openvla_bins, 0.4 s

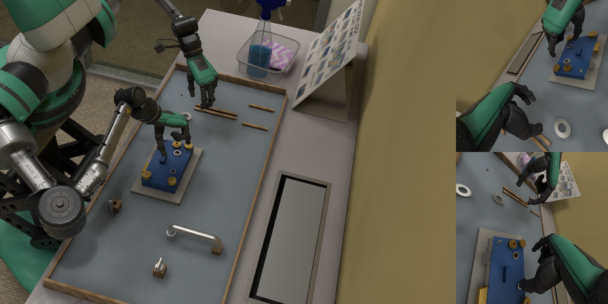R -147 -16 1359, 12 84 52, 78 -41 48, 43, tips 15 8 124, 15 88 126, 6 44 74, -10 40 66, -21 39 59. L -91 -164 1500, -9 69 72, -62 -60 50, 48, tips 15 -16 125, 24 -78 125, 6 -78 125, -10 -40 66, -21 -39 60. Base. Camera 1838, 8 -69 -72

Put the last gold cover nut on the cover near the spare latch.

127 105 159 102 136 104 94 128 130 128 128 123 128 128 128 129 128 129 128 128 128 128 128 128 128 128 128 128 126 128 128 128 128 128 128 128 128 128 128 128 128 128 128 128 128 128 128
